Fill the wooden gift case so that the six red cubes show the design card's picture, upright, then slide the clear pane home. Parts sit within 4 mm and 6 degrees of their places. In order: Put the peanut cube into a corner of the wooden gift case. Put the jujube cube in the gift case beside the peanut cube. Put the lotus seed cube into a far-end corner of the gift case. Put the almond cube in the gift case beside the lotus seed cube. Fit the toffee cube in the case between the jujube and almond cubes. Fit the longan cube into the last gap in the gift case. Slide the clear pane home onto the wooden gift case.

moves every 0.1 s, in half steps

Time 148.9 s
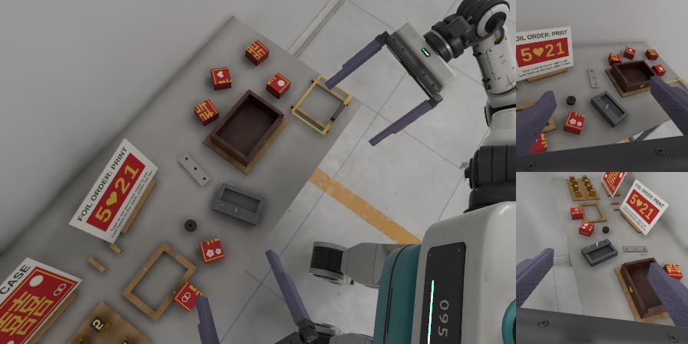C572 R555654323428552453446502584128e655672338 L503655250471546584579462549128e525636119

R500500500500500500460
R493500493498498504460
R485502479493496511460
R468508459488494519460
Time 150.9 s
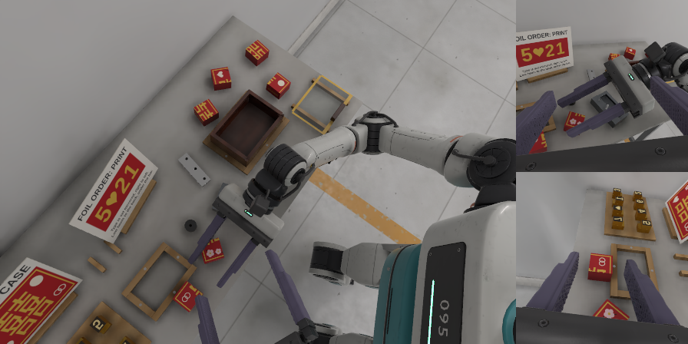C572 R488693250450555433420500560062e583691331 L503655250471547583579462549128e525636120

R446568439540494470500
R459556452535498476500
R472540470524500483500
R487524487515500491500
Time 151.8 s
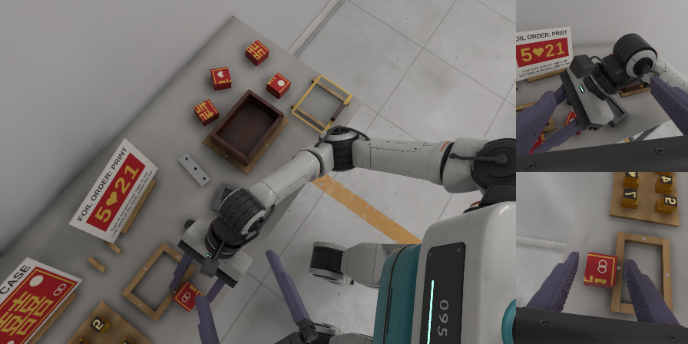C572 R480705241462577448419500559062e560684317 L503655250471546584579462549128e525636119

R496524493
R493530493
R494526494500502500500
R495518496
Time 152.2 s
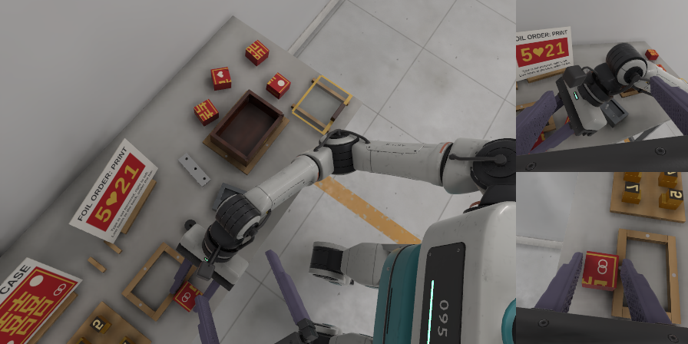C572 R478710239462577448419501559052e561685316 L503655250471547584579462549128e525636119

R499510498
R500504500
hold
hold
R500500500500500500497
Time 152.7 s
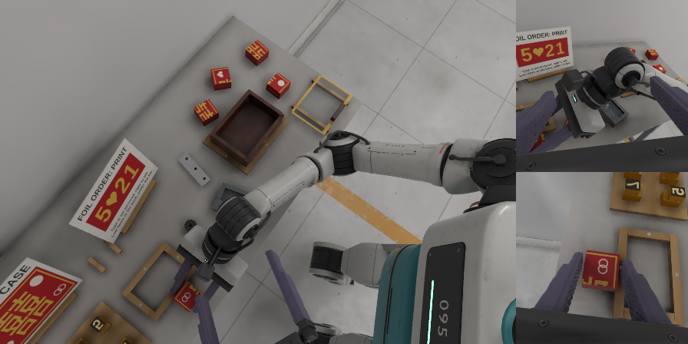C572 R478712239462577448420501560052e561686316 L503655250471546584579462549128e525636119

R500500500500500500496
hold
R500500500500500500497
hold
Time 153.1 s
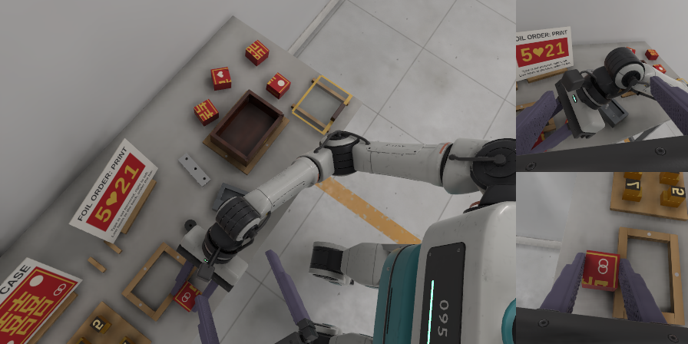C572 R478712239462577448420501560046e561686316 L503655250471546584579462549128e525636119

R500500500500500500497
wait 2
R500494500
R500482500
R500464507500506500500
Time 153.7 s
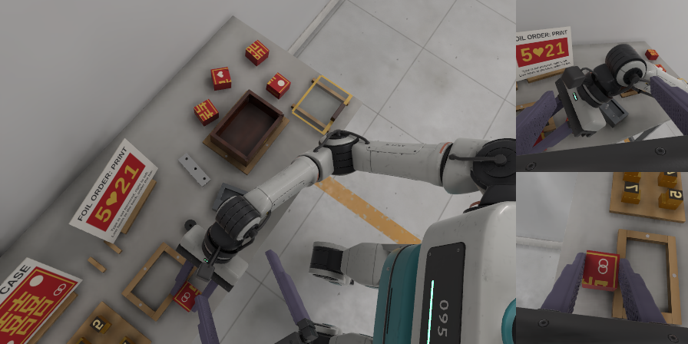C572 R478709239462577448420500560045e560685316 L503655250471546584579462549128e525636119

R499450517500514500500
R500442538500528500500
R500444561500544500500e509500515
R504452582500558500500e518508515
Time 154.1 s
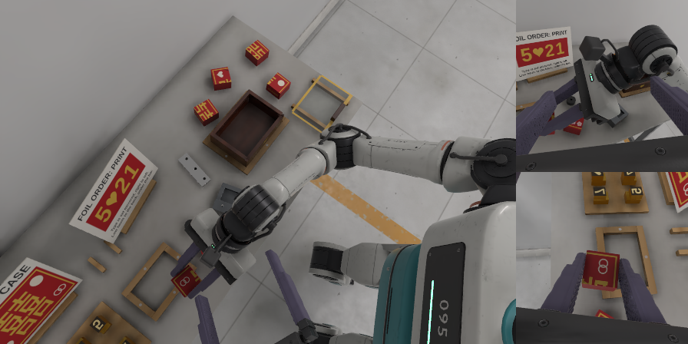C572 R478697249450577460438500578045e560683318 L503655250471546584579462549128e525636119

R504462598500570500500
R508470608500576500500
R512476615499578498500e504478540
R515478620500578500500e495448564
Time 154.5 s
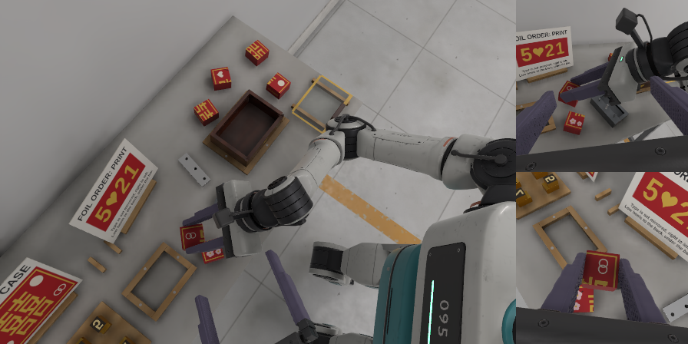C572 R480691270437577488482501598045e563683324 L503655250471546584579462549128e525636119

R517482623500578500500e490432567
R523486622500576500500e489430558
R526490622499576498500e489428551
R530494620499578498500e489424542
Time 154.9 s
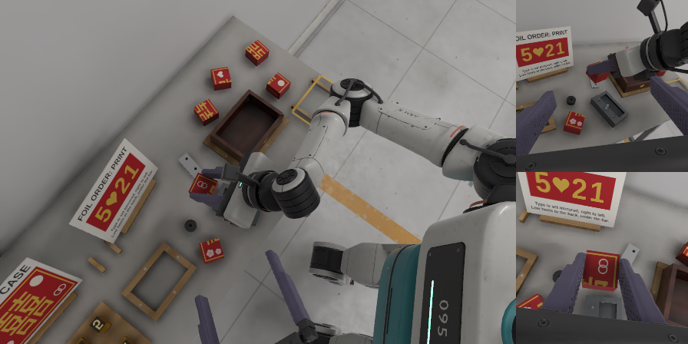C572 R485688296440576524539501592045e562668337 L503655250471546584579462549128e525636119

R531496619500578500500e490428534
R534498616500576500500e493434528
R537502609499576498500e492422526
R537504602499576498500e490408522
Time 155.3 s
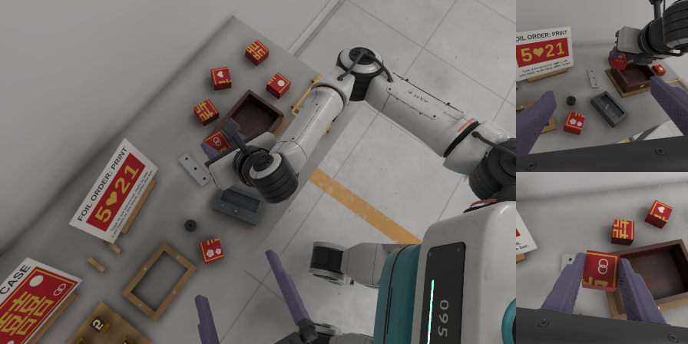C572 R493688324468577556587500550045e560652345 L503655250471546584579462549128e525636119

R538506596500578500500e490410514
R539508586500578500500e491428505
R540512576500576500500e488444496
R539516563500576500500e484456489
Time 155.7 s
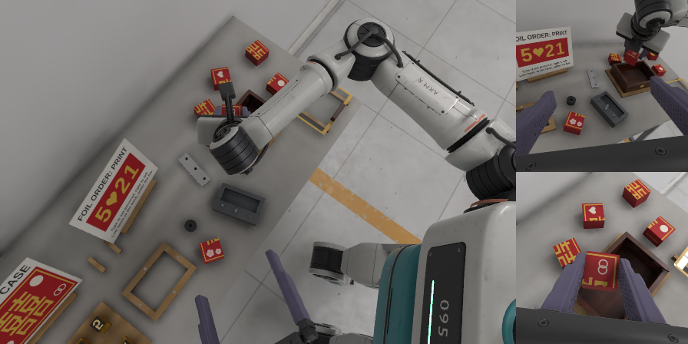C572 R502690343504576564600500494043e558636346 L503655250471546584579462549128e525636119

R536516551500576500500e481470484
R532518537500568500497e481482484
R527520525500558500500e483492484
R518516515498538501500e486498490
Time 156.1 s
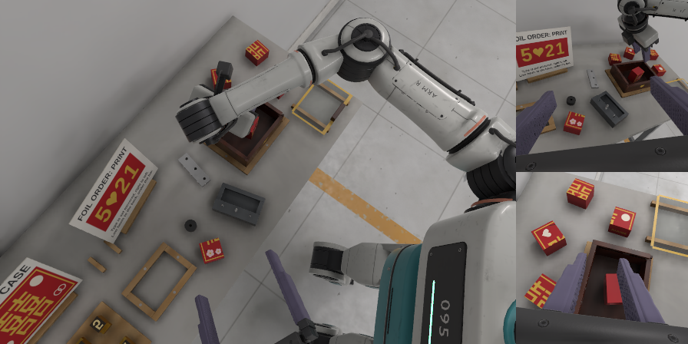C572 R508694350534576555585500448043e554631342 L503655250471546584579462549128e525636119

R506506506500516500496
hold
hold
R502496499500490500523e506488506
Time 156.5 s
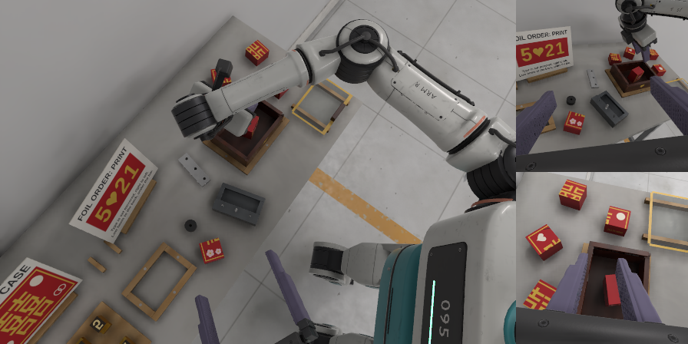C572 R509694350535576554584500445039e553631341 L503655250471546584579462549128e525636119

R501492497498478501500e513472513
R503486493498460501500e526458524
R506484491498444501500
R507484489497432499500
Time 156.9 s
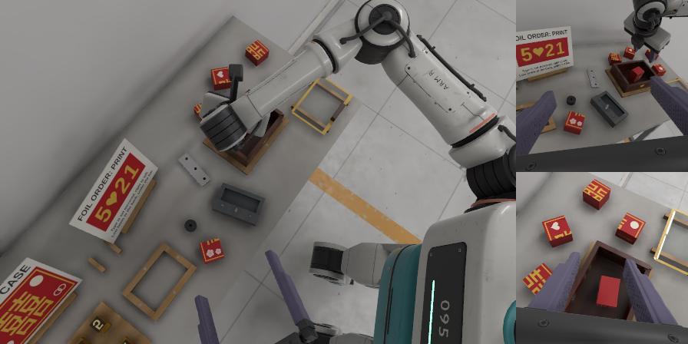C572 R510691349515577562597500477062e559624347 L503655250471546584579462549128e526636119

R508486486497428499500
R509492485497426499500
R510498482497424499500
R510506482496424498500
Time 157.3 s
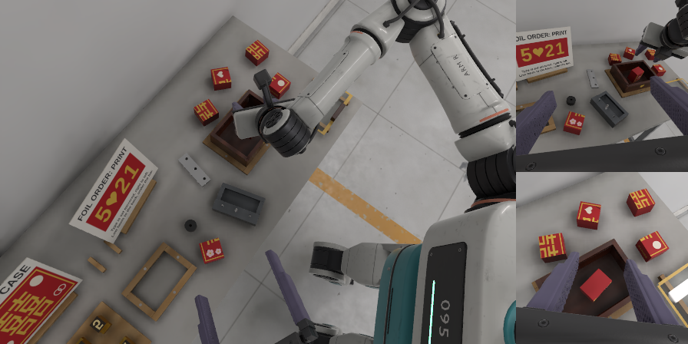C572 R512690346479578559594500533062e575622357 L503655250471546584579462549128e526636119

R510512482498424497500
R510520482498424497500e607512537
R509524485498424497500
R508526486499430498500
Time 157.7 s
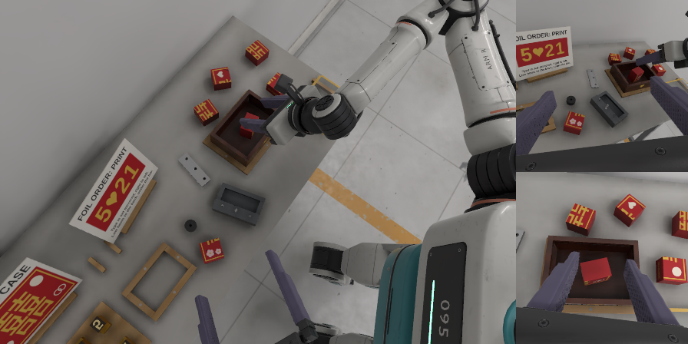C572 R514694342453580538562499579062e598625365 L503655250471546584579462549128e526636119

R507526489499438498500
R505522492499452498500
R501516494499468498500
R501508497
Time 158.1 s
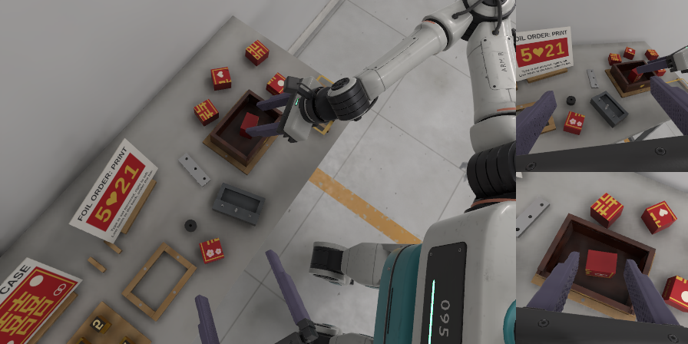C572 R514699340444580521534500594062e614630366 L503655250471546584579462549128e526636119

R500502500500496500500
hold
hold
R500502500500502500490
R500504500
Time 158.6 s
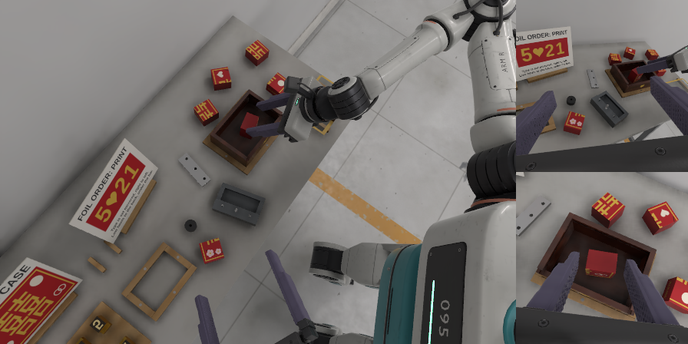C572 R514699340444580521534500594062e614630366 L503655250471546584579462549128e525636119

R500506500
R500506500499502498500
R501508502
R501510502
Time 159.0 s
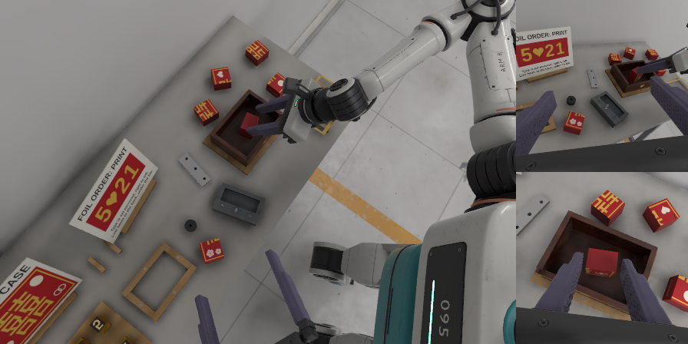C572 R515700341445581521535500594052e614630366 L503655250471546584579462549128e525636119

R498514501500502500500
R496518500
R492524502
R490526504
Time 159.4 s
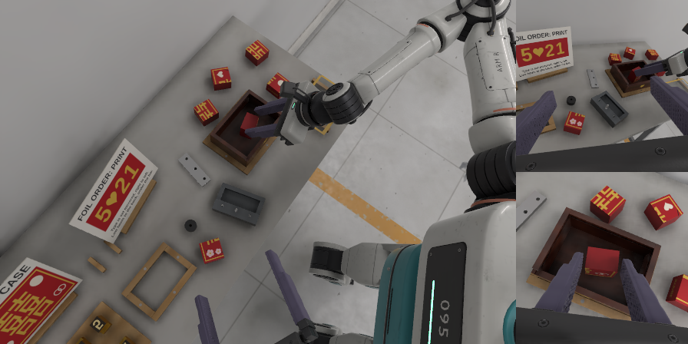C572 R514704341445581521536500593052e612631366 L503655250471546584579462549128e525636119

R493524504
R496516500
R498510501
hold
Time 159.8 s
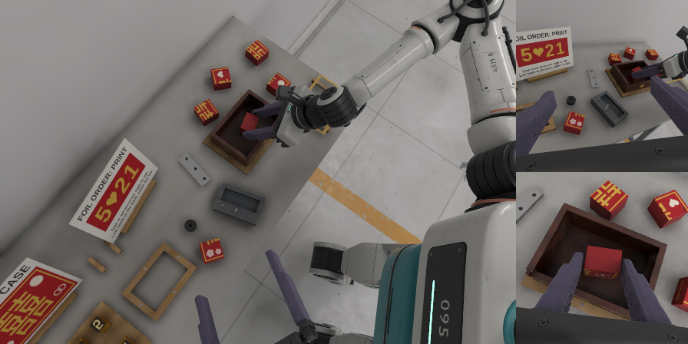C572 R513708341445581521536500593052e609631366 L503655250471546584579462549128e525636119

hold
hold
R500498500498500501497
R500498500498500501496
R500500500500500500500
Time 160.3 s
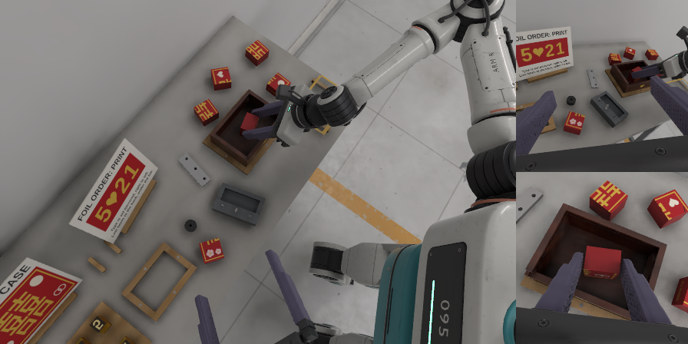C572 R513708341445581521536501593052e610631366 L503655250471546584579462549128e525636119

R500500500
hold
R500500500500500500497
hold
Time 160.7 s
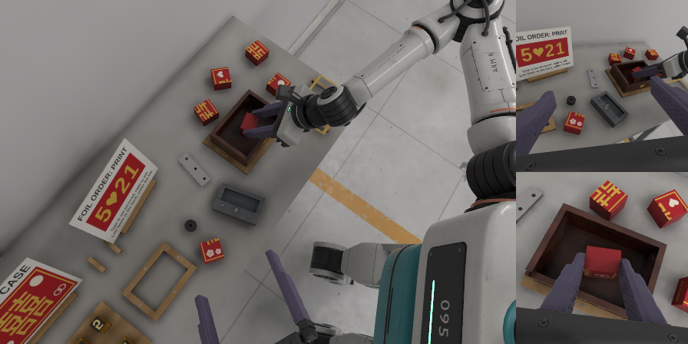C572 R513708342445581521536500593046e610631366 L503655250471546584579462549128e525636119

R500500500500500500497
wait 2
R500494500
R500486500
R500472500499502498500
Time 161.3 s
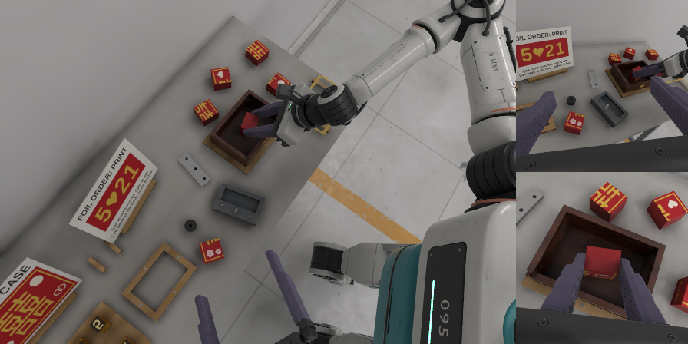C572 R512707341445581521536500593045e610631366 L503655250471546584579462549128e525636119

R502456499
R503448498496510490500e487482498
R509452495490522480500e464468499
R512460488484534470500
